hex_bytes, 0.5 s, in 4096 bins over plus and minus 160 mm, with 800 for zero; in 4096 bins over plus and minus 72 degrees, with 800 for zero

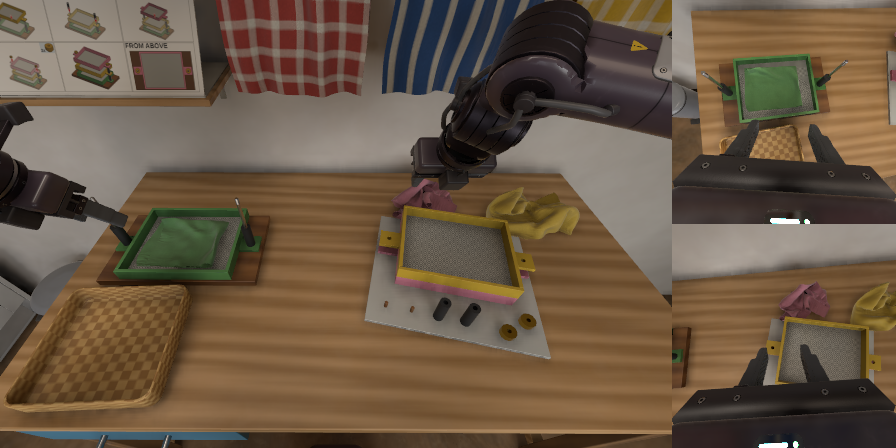R 174 340 425, 0 85 53, 100 0 0, 45. L -383 340 331, 17 89 42, 97 -8 -23, 69. Base. Head 0 47. Camera 594, 0 73 68, 100 0 0

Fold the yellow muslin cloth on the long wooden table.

7FC8027F98008008009807FD8027FD8008008005FF89F01E802800800
